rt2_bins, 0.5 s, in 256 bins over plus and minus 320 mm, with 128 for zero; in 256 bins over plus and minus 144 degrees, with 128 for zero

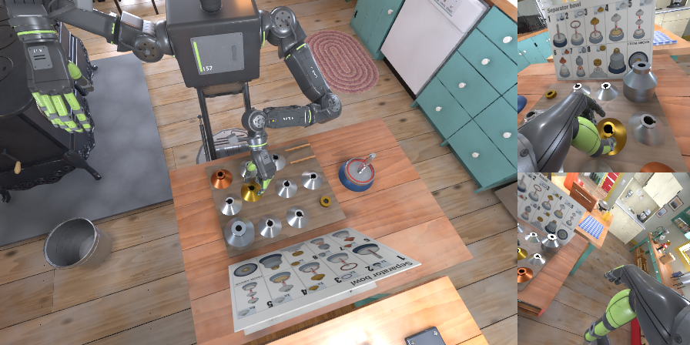R 369 -326 382, 0 0 -100, 100 0 0, 96, tips 15 -12 123, 21 106 124, 4 106 125, -13 107 122, -28 104 102. L 500 37 55, 24 -39 -89, -85 -52 0, 28, tips 15 -18 125, 15 -77 126, 6 -43 74, -10 -40 66, -21 -39 60. Base. Camera 825 -18 827, -43 10 -90, 19 98 1

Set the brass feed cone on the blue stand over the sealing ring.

0 128 128 128 128 128 128 0 128 128 128 128 128 128 128 128 128 128 128 128 128 128 128 128 128 123 128 128 128 205 128 128 128 128 132 128 128 128 128 128 128 128 128 128 128 128 128 128
